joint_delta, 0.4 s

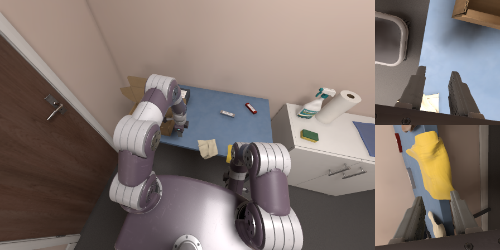R joints -11 68 71 78 10 -103 -83, 355 -169 825, 92 1 -40, -40 0 -92, 40. L joints -3 39 35 84 0 22 -86, 460 171 909, 0 0 -100, 100 4 0, 37. Torso joints 811. Base. Camera 13 19 1676, 55 14 -82, 24 -97 0

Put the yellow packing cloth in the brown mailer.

R697513498488317491381500 B500500500
